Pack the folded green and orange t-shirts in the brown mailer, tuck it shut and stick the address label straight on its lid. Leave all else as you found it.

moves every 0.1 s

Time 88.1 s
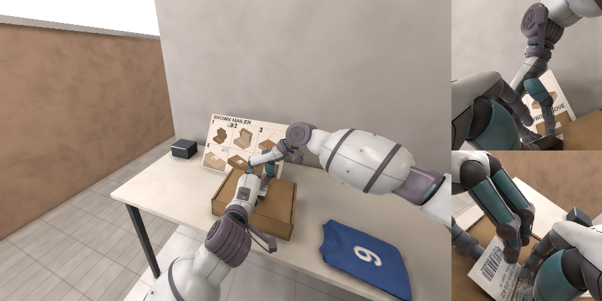C529 R533610384499600500409500541012t524543652i530576654m506575654e621561284 L525602367530563572486577438029t522468654i530419654m506418654e427656260 E517529

Rt499507498i500493498m500498499 L493494484
Rt498509498i500492498m500497499 L492492482
Rt498508498 L494494487e494500497
Rt499501500i500497499m501500500 Le496499501
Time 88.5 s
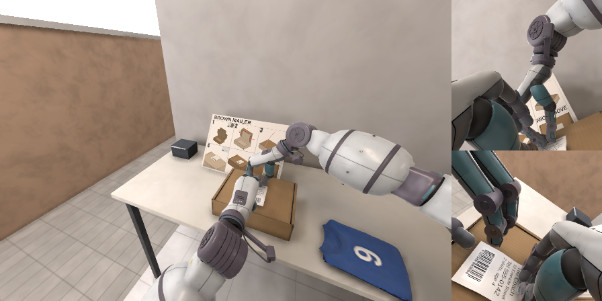C529 R533611385499600500409499541000t523552650i530571653m506571653e621562284 L522599361530563572486577438028t521467653i530419654m506418654e425657257 E517529

Rt499491503i500503502m500503502 Lt500499500
Rt499489503i500505502
Rt498488503i500506502m499504502
Rt498489502
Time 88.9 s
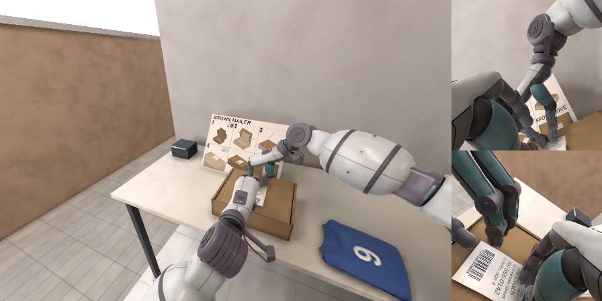C529 R533611385499600500409499541006t522547652i530572654m506574654e621562284 L522600361530563572485577438027t521466653i530419654m506418654e425656257 E517529

Rt499489502i500505501m500503501
Rt498489503i500505502 L501502503
Rt498489503i500506502
Rt498489503
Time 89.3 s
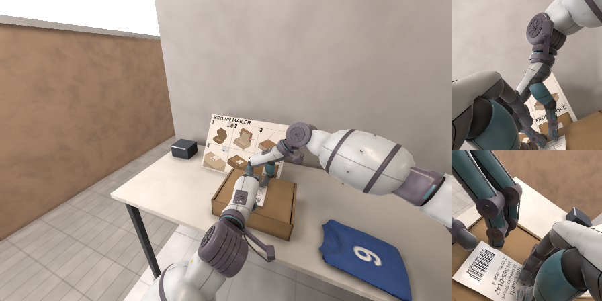C529 R533610384499600500409499541009t522545652i530573654m506575654e621561284 L522600361529563572485577438027t521466653i530419654m506418654e425656258 E517529

Rt498488503m500502501
Rt498488503i500506501
R502507500t498488503 L498498500
R503499500 L494492497
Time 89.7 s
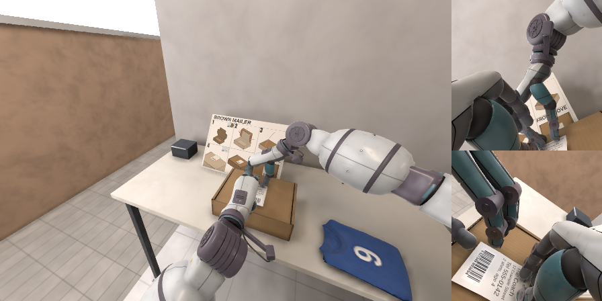C529 R533610384499600500409500541016t521541654i530578655m506576655e621561284 L522599361529563572485577438027t521466653i530419654m506418654e425656257 E517529

R502492498500499500500t498488502m500499500 L486484496t500504500i500496500m500497500
R498488493t499494501i500497500 L477477499t500507500i500492500m500493500
R493489486t501505498i500496499m500498499 L469473504t500510500i500490500m500490500e476489520
R491495481t502509498i500496499 L464474513t500511500i500489500m500489500e470486525
